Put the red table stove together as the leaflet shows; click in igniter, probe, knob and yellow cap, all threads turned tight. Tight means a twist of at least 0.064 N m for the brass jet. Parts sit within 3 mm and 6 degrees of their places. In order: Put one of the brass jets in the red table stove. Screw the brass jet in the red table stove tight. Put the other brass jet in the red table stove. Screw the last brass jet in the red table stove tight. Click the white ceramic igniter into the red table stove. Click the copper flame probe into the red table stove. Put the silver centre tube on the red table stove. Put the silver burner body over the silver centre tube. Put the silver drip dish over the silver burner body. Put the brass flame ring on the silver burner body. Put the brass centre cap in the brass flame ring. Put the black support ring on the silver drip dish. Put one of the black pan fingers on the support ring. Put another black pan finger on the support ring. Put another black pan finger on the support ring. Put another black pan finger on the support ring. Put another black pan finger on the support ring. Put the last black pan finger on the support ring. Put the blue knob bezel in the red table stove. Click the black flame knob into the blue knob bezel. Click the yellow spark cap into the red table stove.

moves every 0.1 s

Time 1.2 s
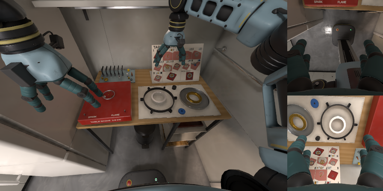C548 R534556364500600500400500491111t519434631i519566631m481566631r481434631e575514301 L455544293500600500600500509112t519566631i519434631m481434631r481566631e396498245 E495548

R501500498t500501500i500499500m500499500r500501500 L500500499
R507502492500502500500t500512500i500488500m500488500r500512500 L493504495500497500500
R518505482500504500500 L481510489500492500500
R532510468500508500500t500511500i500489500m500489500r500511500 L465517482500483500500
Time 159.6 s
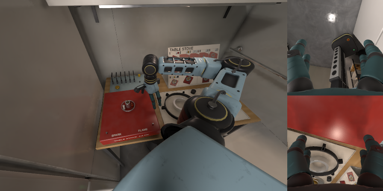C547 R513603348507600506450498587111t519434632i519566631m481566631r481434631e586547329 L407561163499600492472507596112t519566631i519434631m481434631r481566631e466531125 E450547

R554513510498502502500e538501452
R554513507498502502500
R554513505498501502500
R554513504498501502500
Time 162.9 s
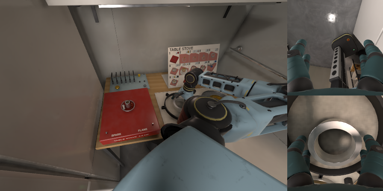C547 R565623352500600500453500588111t518434631i519566631m481566631r481434631e604546290 L407560163499600492472507596112t519566631i519434631m481434631r481566631e465531125 E450547

R500502500
Rt500506500i500494500m500494500r500506500
Rt500513500i500488500m500488500r500512500
R500500500i500488500m500488500
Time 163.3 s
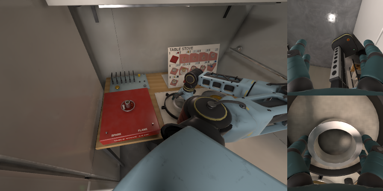C547 R565623352500600500453500588101t518441631i519559631m481560631r481441632e604546291 L407560163499600492472507596112t519566631i519434631m481434631r481566631e465531125 E450547

Rt500509500i500489499m500489499r500510499
Rt500504502i500494502m500493502r500504502
Rt500514503i500480504m500479504r500518504
Rt500523503i500466503m500465503r500533503
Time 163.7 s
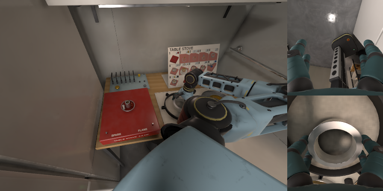C547 R565623352500600500453500588098t518443631i519557631m481558631r481442632e604546290 L407560163499600492472507596112t519566631i519434631m481434631r481566631e465531125 E450547

Rt500526502i500462502m500461502r500537502
Ri500463501m500462501r500536501
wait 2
R499485500
R495470499
R478459497e500497501
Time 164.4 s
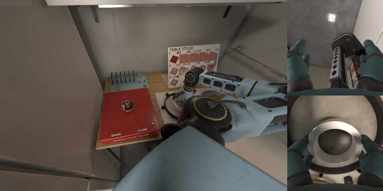C547 R565620352500600500453500588097t519443631i519557632m481557631r481443632e604546289 L407560163499600492472507596112t519566631i519434631m481434631r481566631e465531125 E450547

R458457495e496500517
R438462494500499500500e493503534
R426467493e488503548
R420471493500498500500e481504559
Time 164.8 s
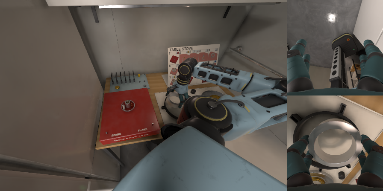C547 R549608351500600500453500588097t519443631i519557632m481557631r481443632e603546297 L407561163499600492472507596112t519566631i519434631m481434631r481566631e466531125 E450547

R417472493
R416473489500498501500
R416473486
R416473483500498501500
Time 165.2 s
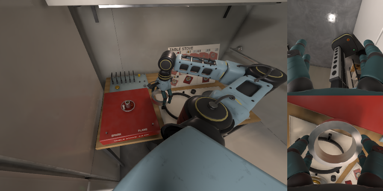C547 R524600348501600501452500587097t519443631i519557632m481557631r481443632e594547318 L407560163499600492472507596112t519566631i519434631m481434631r481566631e466531125 E450547

R417473483
R417473484
R418474485499498501500
R421481485
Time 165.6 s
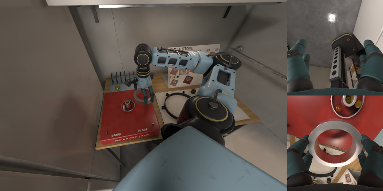C547 R499592344501600501450500587097t519443631i519557632m481557631r481443632e574547338 L407560163499600492472508596112t519566631i519434631m481434631r481566631e466531125 E450547

R427490486e427497533
R446507490e447499520
R467520494
R486521497
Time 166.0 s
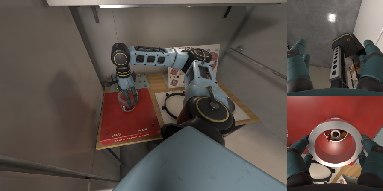C547 R481592341501600500449501586097t519443631i519557632m481557631r481443632e556546347 L407561163499600492472508596112t519566631i519434631m481434631r481566631e466531125 E450547

hold
hold
hold
hold
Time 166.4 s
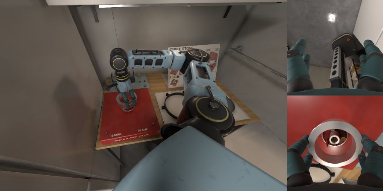C547 R479595341500600500449500586097t519443631i519557632m481557631r481443632e555547347 L407560163499600492472508596112t519566631i519434631m481434631r481566631e466531125 E450547

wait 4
R502499499
hold
hold
hold
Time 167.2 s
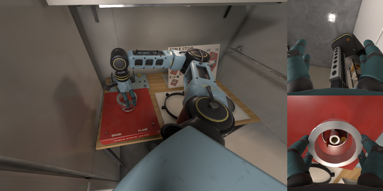C547 R479595341500600500449500586097t519443631i519557632m481557631r481443632e555547347 L407560163499600492472508596112t519566631i519434631m481434631r481566631e466531125 E450547

R501505499
R501512499
R501519499
R501522499
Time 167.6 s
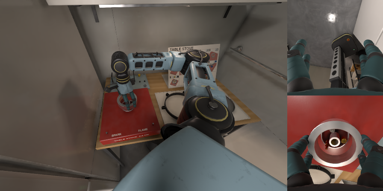C547 R479599341500600500449500586097t519443631i519557632m481557631r481443632e555548347 L407560163499600492472508596112t519566631i519434631m481434631r481566631e466531125 E450547

R501521499
R501518499
R501513499
R501509499
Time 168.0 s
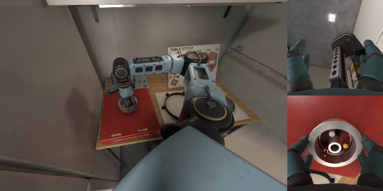C547 R479605340500600500449500586097t519443631i519557632m481557631r481443632e556549347 L407560163499600492472508596112t519566631i519434631m481434631r481566631e466531125 E450547

R501508499
R501508499
R501506499
hold
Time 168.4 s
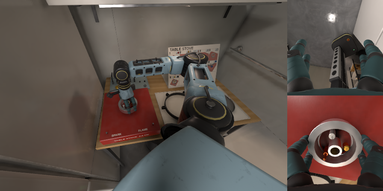C547 R479607340500600500449500586097t519443631i519557632m481557631r481443632e556550347 L407560163499600492472508596112t519566631i519434631m481434631r481566631e466531125 E450547

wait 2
R501500500t500512502i500482503m500481503r500518503
Rt500499500i500500499m500501500r500499500
Rt500498500i500502500m500502500r500498500
Rt500496500i500504500m500504500r500496500
